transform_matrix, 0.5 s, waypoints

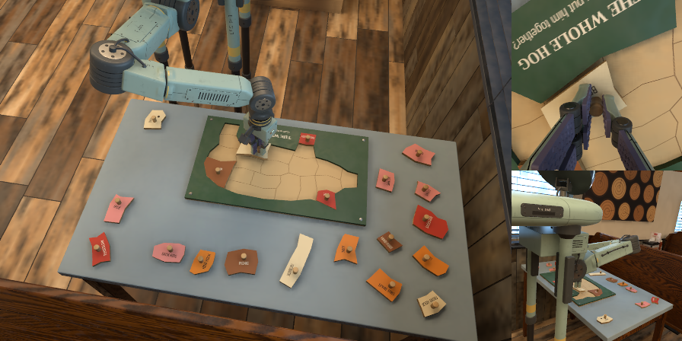R 497 294 40, 0 0 -100, 49 87 0, 12. Base. Camera 1187 388 1069, -51 -8 -86, -16 99 0
matrix: -0.872 0.489 0.002 0.497 0.489 0.872 0.002 0.294 -0.001 0.003 -1.000 0.040; gripper: 0.012
base: 0.000 0.000 0.000

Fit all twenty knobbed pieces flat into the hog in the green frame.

matrix: -0.872 0.489 0.002 0.497 0.489 0.872 0.003 0.294 0.000 0.003 -1.000 0.038; gripper: 0.008
